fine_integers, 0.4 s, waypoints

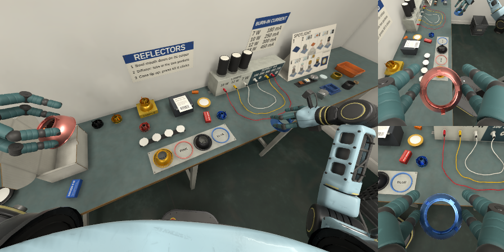R 513 -357 1005, 55 32 -77, 51 -86 1, 65, tips 19 -40 131, 19 41 131, -19 41 131, -19 -41 131. L 284 314 1213, 40 -68 -62, -86 -51 0, 64, tips 19 40 131, 19 -40 131, -19 -41 131, -19 41 131. Base. Camera 124 5 1456, 58 4 -82, 7 -100 0
51258,-35676,100455,-27034,-7498,-9778,6478,1857,-4047,13085,1857,4051,13128,-1857,4124,13121,-1857,-4138,13108,28356,31375,121286,21676,-12333,10452,6414,1858,4031,13095,1857,-4003,13146,-1857,-4136,13107,-1857,4135,13113,0,0,0

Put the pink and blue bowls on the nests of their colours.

51049,-23489,92590,-23458,-13466,-8165,6506,1857,-4014,13093,1857,4081,13129,-1857,28,12110,-1857,-39,12011,28359,31395,121286,21665,-12327,10462,6445,1858,4064,13107,1857,-4031,13146,-1857,-40,12008,-1857,35,12016,-5,-8,0
